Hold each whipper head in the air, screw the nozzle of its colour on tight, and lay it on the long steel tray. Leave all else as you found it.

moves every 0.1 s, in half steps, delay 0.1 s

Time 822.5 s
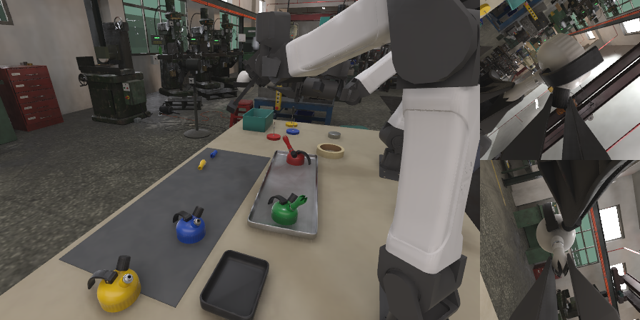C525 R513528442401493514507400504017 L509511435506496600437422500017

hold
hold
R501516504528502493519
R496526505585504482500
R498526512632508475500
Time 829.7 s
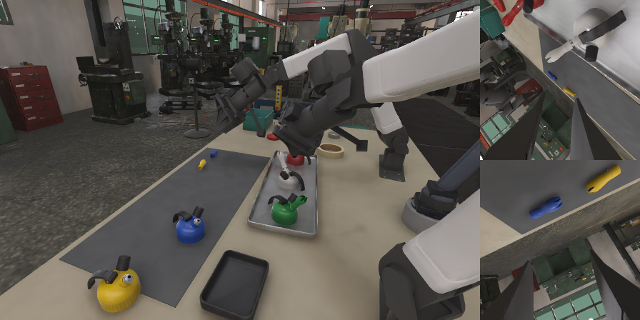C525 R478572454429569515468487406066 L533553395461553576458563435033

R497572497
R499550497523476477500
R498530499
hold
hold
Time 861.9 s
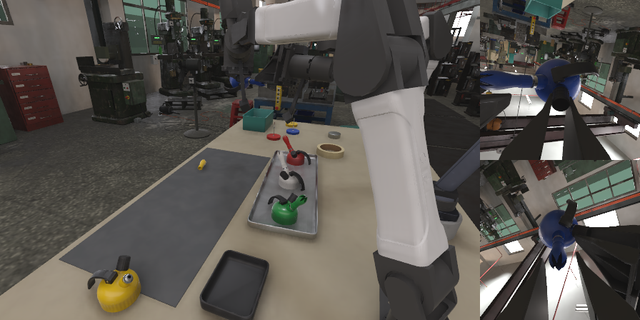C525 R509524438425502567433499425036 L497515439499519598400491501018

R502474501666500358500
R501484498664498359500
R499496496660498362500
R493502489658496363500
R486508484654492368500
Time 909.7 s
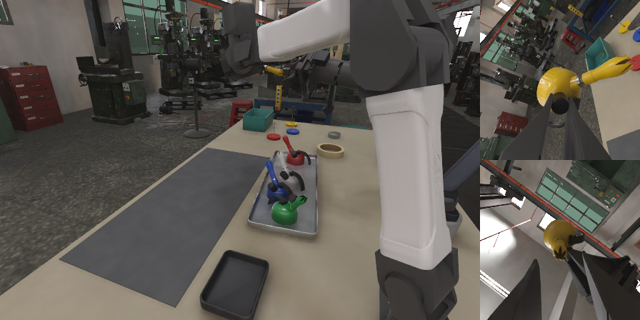C525 R528519435423492564456578456050 L512505438504512599524596488018

R486486491615498446500
R478500496610496442500
R468510506592496444500
R459514515570496453500
R450504520542496471500
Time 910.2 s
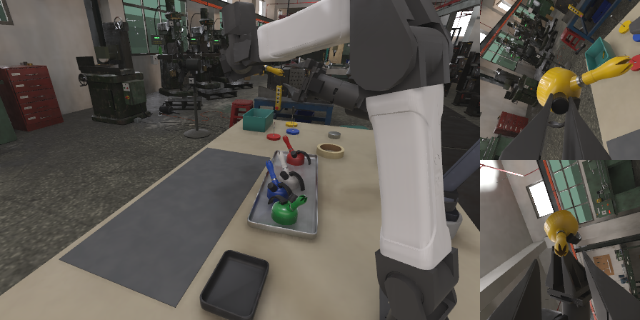C525 R526519435419482555484598509050 L512505438504512599524596488018

R447496517518496485500
R453494513506496494500
R461488507
R473488503499496502500
hold
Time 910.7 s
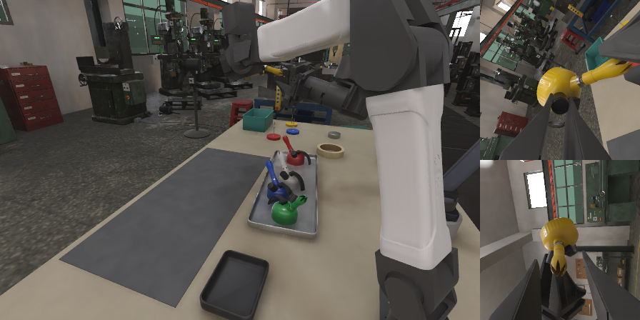C525 R520518439418482554494597524050 L512505438504512599524596488018

hold
hold
R489502494493500502465
R491504490481502506500
R493506491447496530500
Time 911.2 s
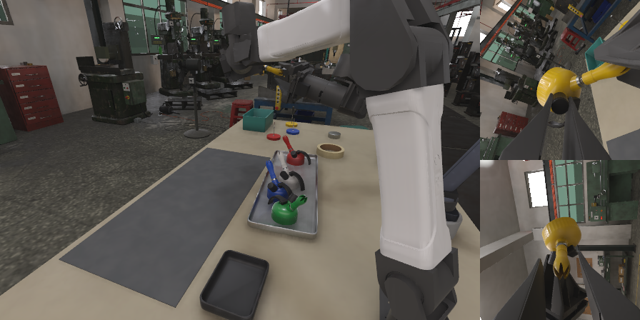C525 R519517439417481553493597523030 L512505438504512599524596488018

R495506496408486554500
R492504497374476578500
R490502498353468594500
R494510498338464601497
R493520495330462605497
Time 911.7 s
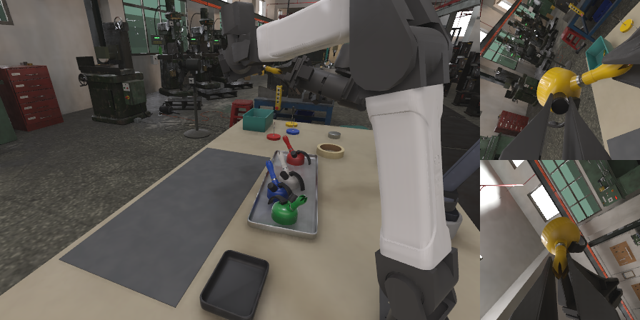C525 R519518440418483555464590475017 L512505438503511599524596488018

R493518489327460608500
R492514487326460610500 L508474495507502505500
R494506487326458611500
R496498488328460612500
R498484489328458617500
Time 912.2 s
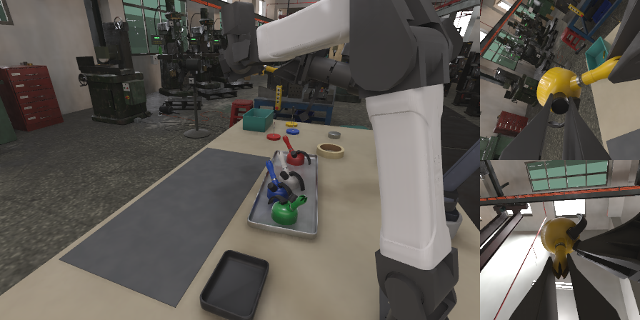C525 R519519440418483555443506418017 L512505438504511599525596488018

R501472492329458619500
R499470496327460620500
R498476499324460622500
R501482504322462623500
R504490508326466618500
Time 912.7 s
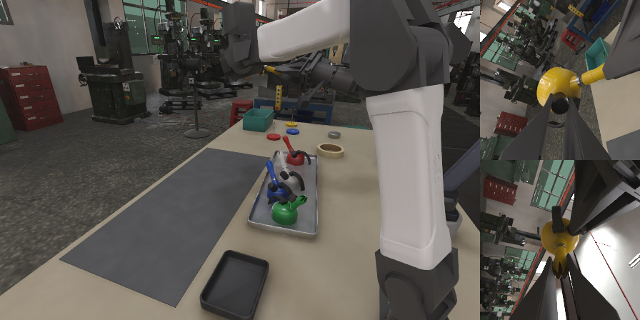C525 R518520439418483554483416448017 L512505438504511599525596488018

R505494510359474596500
R506494513401482568500
hold
hold
R503506516518510485519
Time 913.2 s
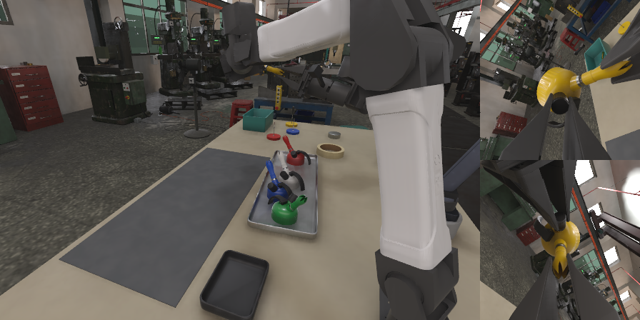C525 R518519439417482554527404509017 L512505438504512599525596488018

R500516517563522450500
R503516516608530420500
R510504514640536402500
R516484514658536393500
R518478515666538388500
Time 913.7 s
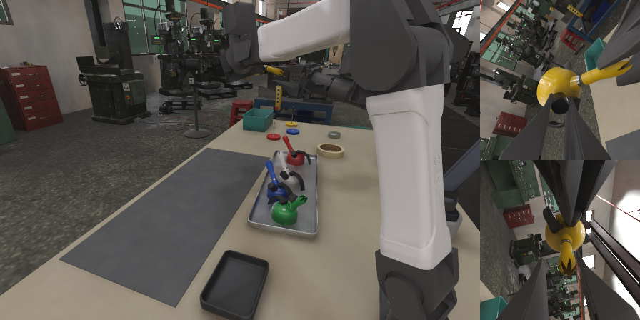C525 R518521441419484556501403474036 L512505438504512599525596488018

R516482514672540383500
R514484516672542382500
R514484514674544382500
R513486511673544380500
R512486509673544380500
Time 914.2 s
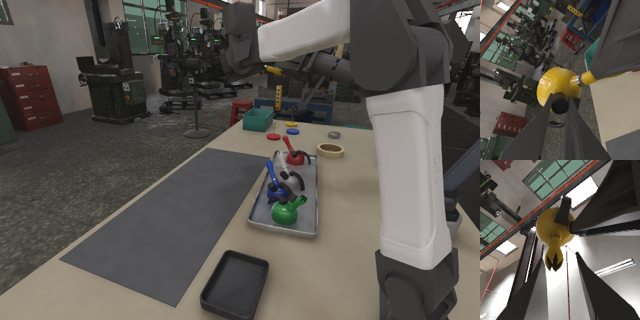C525 R519516440419481556450471418036 L512505438504512599525596488018

R512478507672544383500
R509468503672544388500
R508466496672542390500
R502482490672538390500
R497498484666532394500
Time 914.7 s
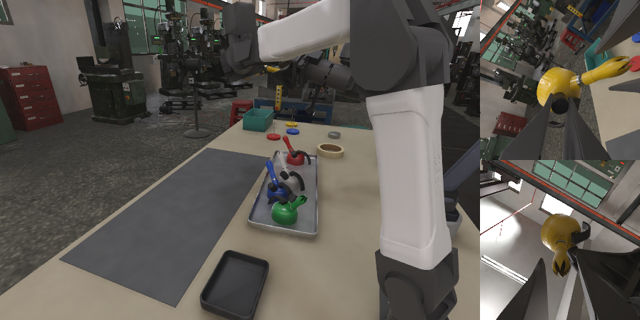C525 R519517439418483555452574453036 L512505438504512599525596488018

R497498486630524417500
R499498491591518443500
R503498492
hold
R503500497510502495478
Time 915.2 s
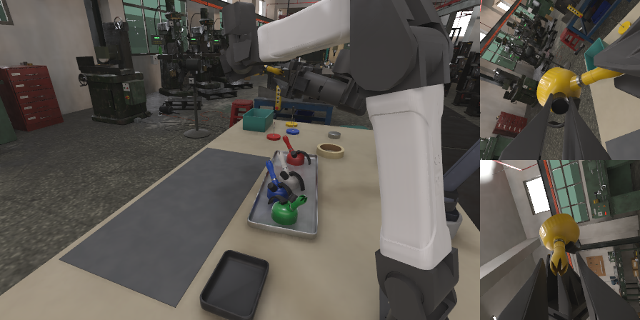C525 R519517438418482554487598512036 L512505438504512599525596488018

R502510507470496517500
R501516515427492542500
R496510511388480568500
R494504506358472587500
R495512502341466598500 L505470493
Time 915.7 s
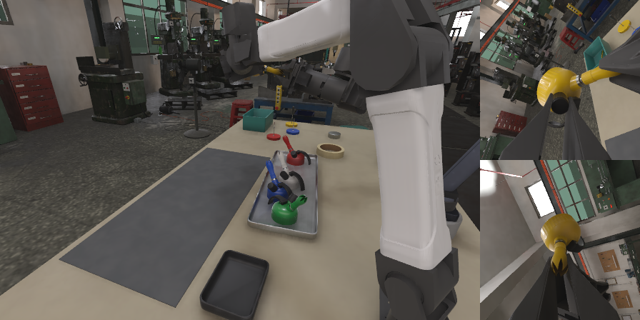C525 R519518439418482555473596490017 L512506438503512599525596487018

R496522499332464601500
R495524496329464604500
R495520492328462606500
R493516489327462608500
R494508487326462610500
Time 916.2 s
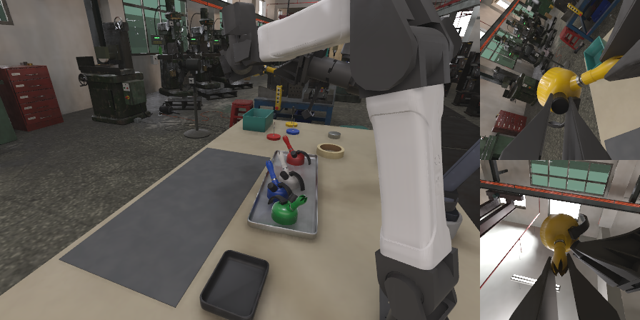C525 R519518440418483555442527423017 L512505438503512599525596487018

R496494488328460612500
R500482489330460617500
R500480489329460619500
R499482491329460621500
R499488496324462622500
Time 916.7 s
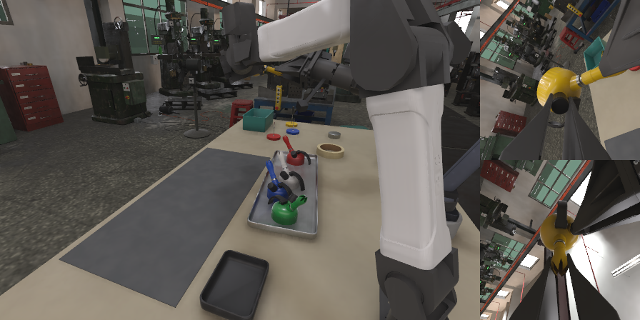C525 R519519441419484556470429436017 L512505438503512599525596487018

R500494500329462619500
R501494503361470597500
hold
R505492504439486544500
hold
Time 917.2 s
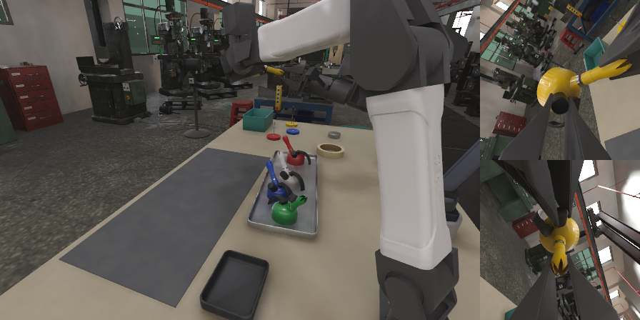C525 R518520440419484556522403505017 L512506438504512599525596487018

hold
R501506503526506482519
R497516501569514450500
R502514505610524420500
R511504510640530402500
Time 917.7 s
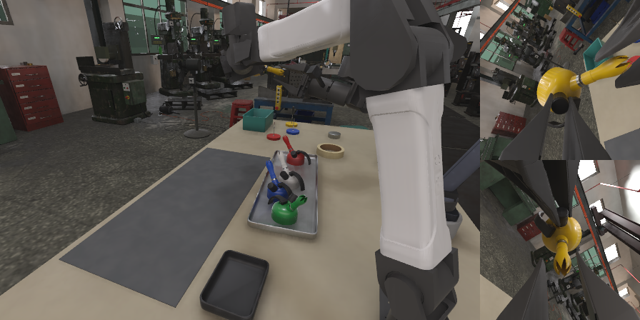C525 R518521440418485555519402502036 L512505438504512599525596487018

R517482517658534393500
R521478518667536386500
R517482517672538383500
R513486517672540382500
R512486513673542380500
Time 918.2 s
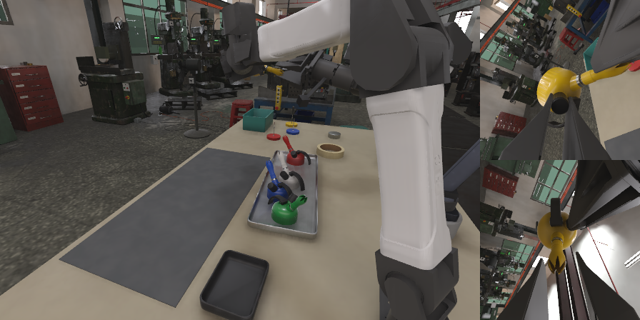C525 R520518441419483556467434433036 L512505438504512599525596487018

R509486512673542380500
R508484507673542380500
R509476505674542382500
R508468501673542386500
R506466496672540388500
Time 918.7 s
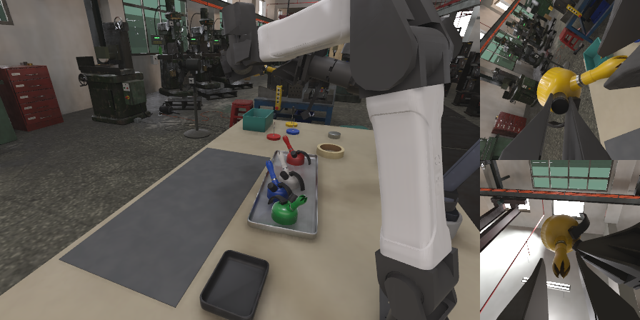C525 R520518440419484556443538428036 L512505438504512599525596487018

R502482490672536388500
R497498486664530393500
R496500488630524417500
R499502491591516443500
hold
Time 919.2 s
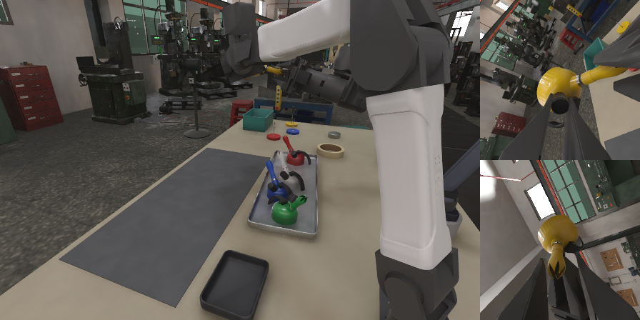C525 R518518439418484555480598499036 L512505438504512599525596487018

R504496495530504483500
hold
hold
R501506498468496518479
R502508501427490542500
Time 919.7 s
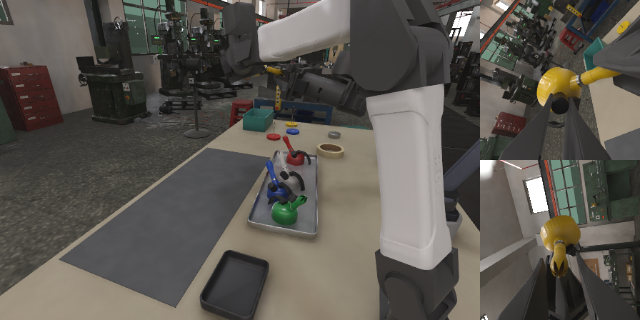C525 R519517438418483555490598515036 L512505438504512599525596487018

R499506502386482569500
R499502504357476589500
R499512502341472598500
R500522500331470603497
R498522495328468606500
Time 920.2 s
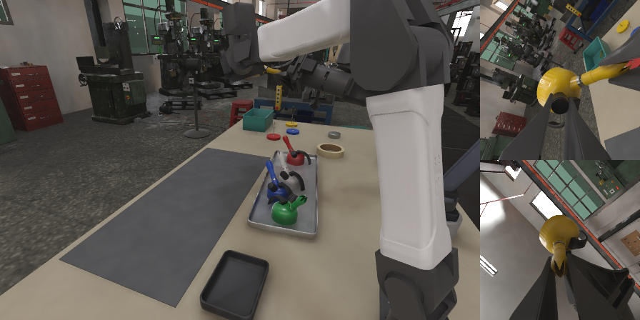C525 R519518439418484556457580459017 L512506438504513599524596487018

R495518492327466608500
R493510489328466612500
R494502487328466612500
R496488488328464617500
R498476489329464621500
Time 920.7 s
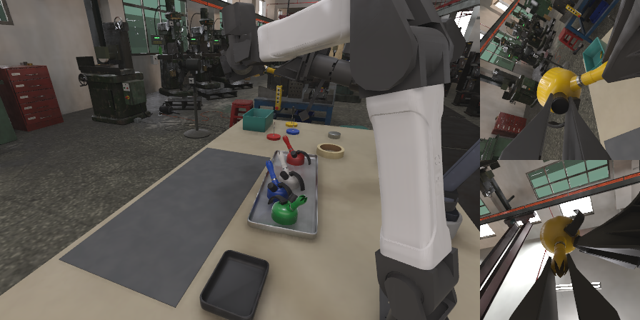C525 R520519440419485556445487417017 L512506438504513599524596487018

R497474490328464623500
R498478495325464624500
R498484499322466627500
R501488503328468623500
R502490505360474600500
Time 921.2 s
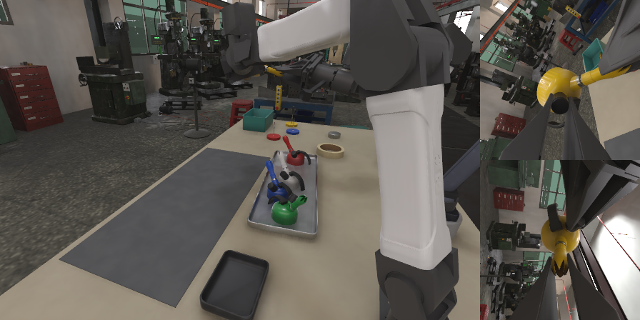C525 R519520440419486556491407463017 L513506438505513599524596487018

hold
hold
hold
R503502503517506487519
R501514503562516452500
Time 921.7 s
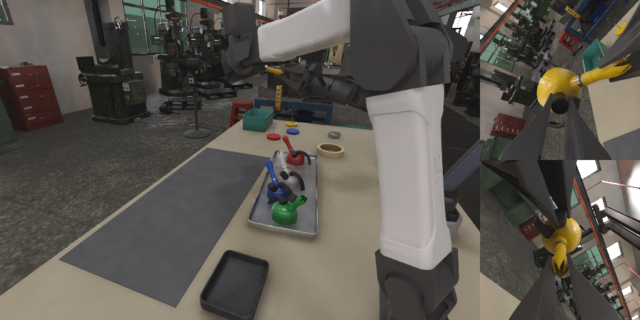C525 R518520440418486556524403510017 L513506438505513599525596486018

R506512506604526423500
R513502511637532403500
R517482517654534392500
R520478520665534385500
R520480522668536382500
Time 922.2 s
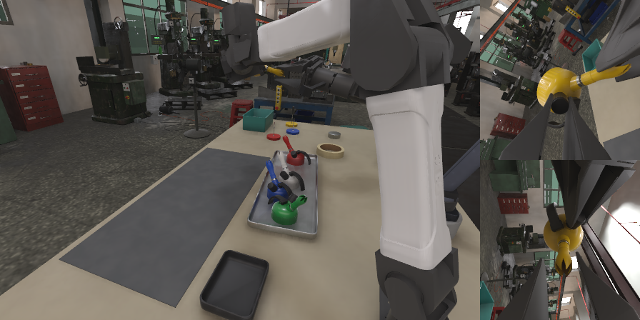C525 R519520440420486558486410459036 L513506438505513599525596487018

R516482521669538380500
R516482514669538378500
R514480509670540376500
R511480504670540376500
R512472502671538379500
